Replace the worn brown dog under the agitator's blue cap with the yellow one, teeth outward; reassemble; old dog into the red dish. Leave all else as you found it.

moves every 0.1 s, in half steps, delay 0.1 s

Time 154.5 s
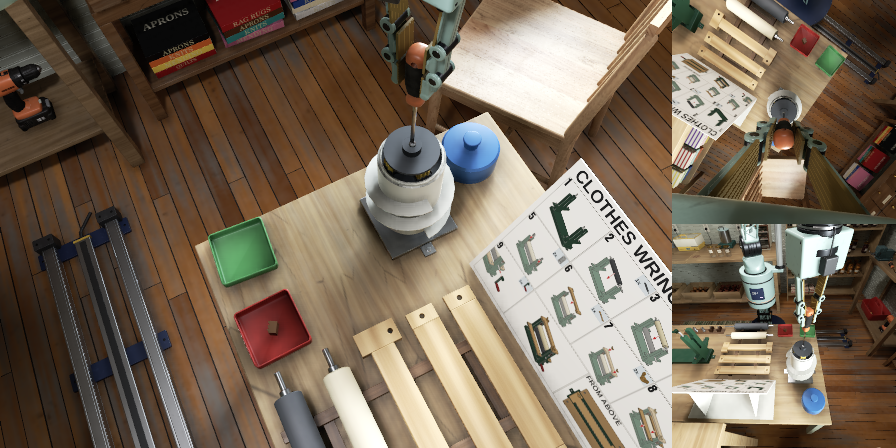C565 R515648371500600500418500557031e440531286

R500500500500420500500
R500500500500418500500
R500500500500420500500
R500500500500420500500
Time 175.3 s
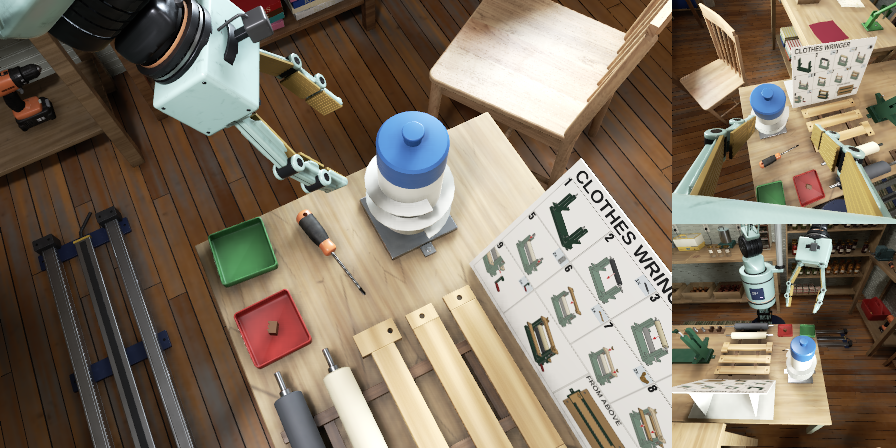C565 R485662355554584503505500400109e402510276

done
